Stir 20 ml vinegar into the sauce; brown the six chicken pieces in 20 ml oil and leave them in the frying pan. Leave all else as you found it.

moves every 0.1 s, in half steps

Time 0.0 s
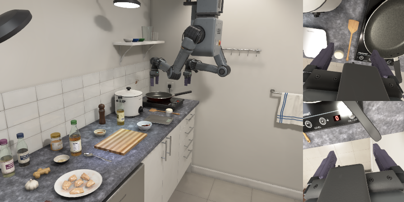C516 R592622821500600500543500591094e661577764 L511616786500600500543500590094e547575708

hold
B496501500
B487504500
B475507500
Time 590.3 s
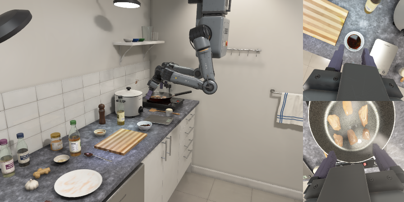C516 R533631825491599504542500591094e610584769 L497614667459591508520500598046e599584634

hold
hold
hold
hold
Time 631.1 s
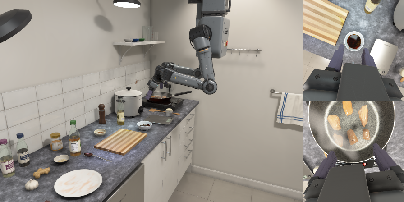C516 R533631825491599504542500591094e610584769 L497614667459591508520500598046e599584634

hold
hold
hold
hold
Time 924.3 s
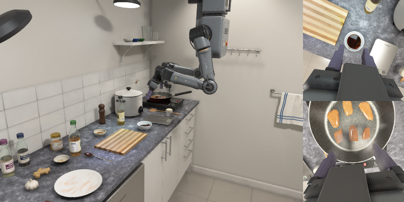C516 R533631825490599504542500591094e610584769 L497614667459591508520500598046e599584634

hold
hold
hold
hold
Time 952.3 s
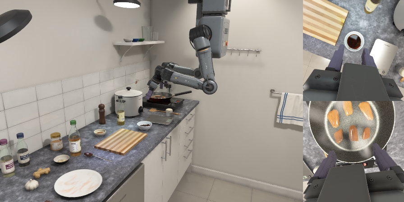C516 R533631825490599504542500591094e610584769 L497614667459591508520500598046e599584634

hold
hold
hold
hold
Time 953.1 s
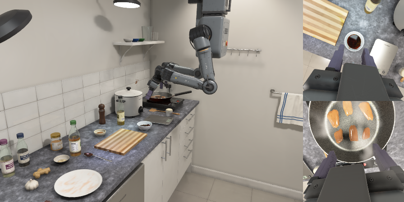C516 R533631825490599504542500591094e610584769 L497614667459591508520500598046e599584634

hold
hold
hold
hold
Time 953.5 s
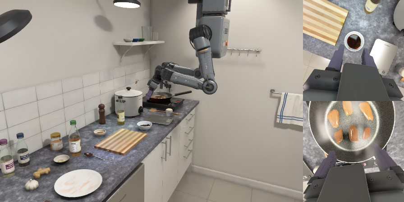C516 R533631825490599504542500591094e610584769 L497614667459591508520500598046e599584634

hold
hold
hold
hold
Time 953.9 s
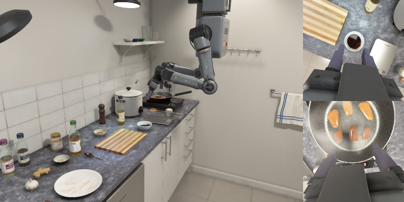C516 R533631825490599504542500591094e610584769 L497614667459591508520500598046e599584634

hold
hold
hold
hold
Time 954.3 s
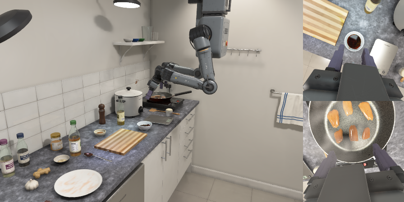C516 R533631825490599504542500591094e610584769 L497614667459591508520500598046e599584634

hold
hold
hold
hold
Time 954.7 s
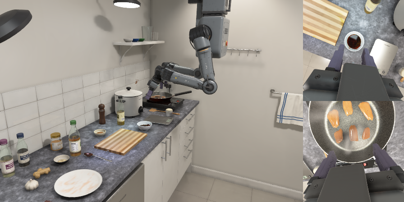C516 R533631825491599504542500591094e610584769 L497614667459591508520500598046e599584634

hold
hold
hold
hold
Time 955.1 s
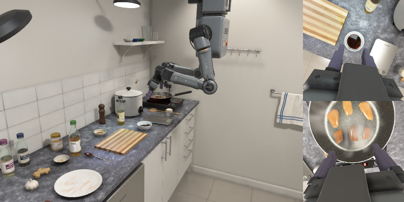C516 R533631825490599504542500591094e610584769 L497614667459591508520500598046e599584634

hold
hold
hold
hold
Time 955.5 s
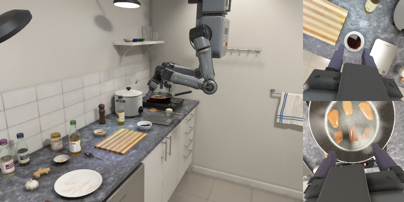C516 R533631825490599504542500591094e610584769 L497614667459591508520500598046e599584634

hold
hold
hold
hold
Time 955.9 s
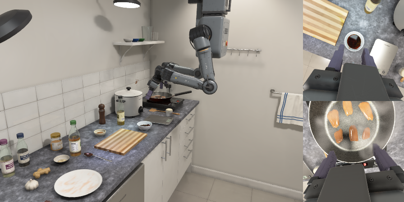C516 R533631825490599504542500591094e610584769 L497614667459591508520500598046e599584634

hold
hold
hold
hold
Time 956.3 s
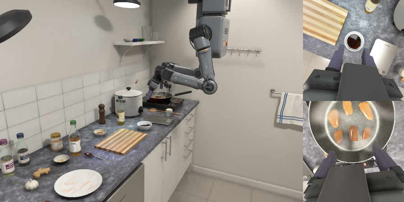C516 R533631825490599504542500591094e610584769 L497614667459591508520500598046e599584634

hold
hold
hold
hold
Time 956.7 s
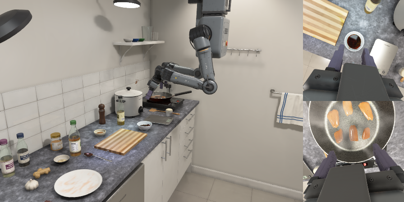C516 R533631825490599504542500591094e610584769 L497614667459591508520500598046e599584634

hold
hold
hold
hold
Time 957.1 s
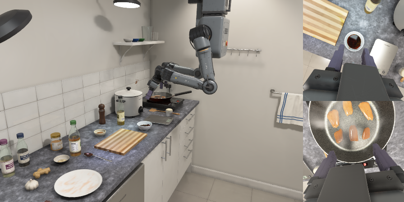C516 R533631825490599504542500591094e610584769 L497614667459591508520500598046e599584634

hold
hold
hold
hold
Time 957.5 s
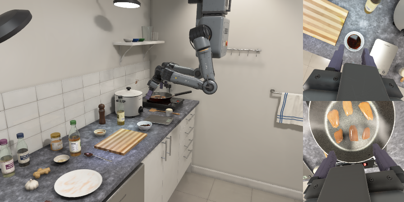C516 R533631825490599504542500591094e610584769 L497614667459591508520500598046e599584634

hold
hold
hold
hold
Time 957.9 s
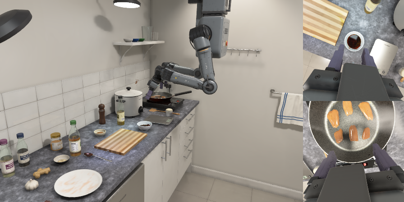C516 R533631825490599504542500591094e610584769 L497614667459591508520500598046e599584634

hold
hold
hold
hold
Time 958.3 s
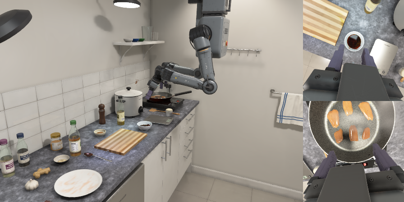C516 R533631825490599504542500591094e610584769 L497614667459591508520500598046e599584634

hold
hold
hold
hold
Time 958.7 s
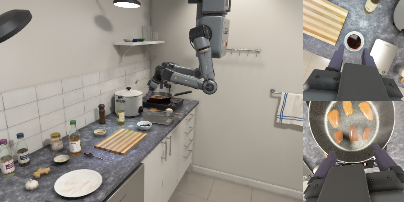C516 R533631825490599504542500591094e610584769 L497614667459591508520500598046e599584634

hold
hold
hold
hold
